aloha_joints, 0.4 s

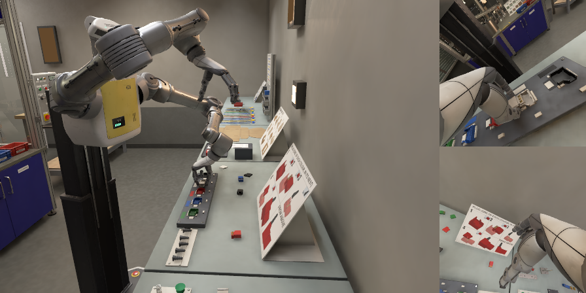R joints 101 47 -59 107 -104 99 -101, 541 -23 1334, 0 0 -100, 100 0 0, 104, tips 9 -10 133, 25 112 135, 7 113 135, -11 113 131. L joints 44 57 -71 123 96 -83 -96, 364 217 890, 0 0 -100, 97 25 0, 14, tips 15 -29 134, 16 -71 135, 7 -49 67, -11 -47 60. Torso joints 851. Base. Camera 878 -979 1475, -31 90 -30, 95 32 -3
[0.776, 0.993, -1.243, 2.155, 1.677, -1.449, -1.671, 0.14, 0.015, -0.029, 0.134, 0.016, -0.071, 0.135, 0.007, -0.049, 0.067, -0.011, -0.047, 0.060, 1.754, 0.822, -1.030, 1.865, -1.819, 1.722, -1.770, 1.00, 0.009, -0.010, 0.133, 0.025, 0.112, 0.135, 0.007, 0.113, 0.135, -0.011, 0.113, 0.131, 0.851, 0.000, 0.000, 0.000]

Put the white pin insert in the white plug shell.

[0.776, 0.993, -1.243, 2.155, 1.677, -1.449, -1.670, 0.18, 0.015, -0.026, 0.134, 0.016, -0.074, 0.135, 0.007, -0.049, 0.068, -0.011, -0.046, 0.060, 1.754, 0.822, -1.030, 1.865, -1.819, 1.722, -1.770, 1.00, 0.009, -0.010, 0.133, 0.025, 0.112, 0.135, 0.007, 0.113, 0.135, -0.011, 0.113, 0.131, 0.851, 0.000, 0.000, 0.000]
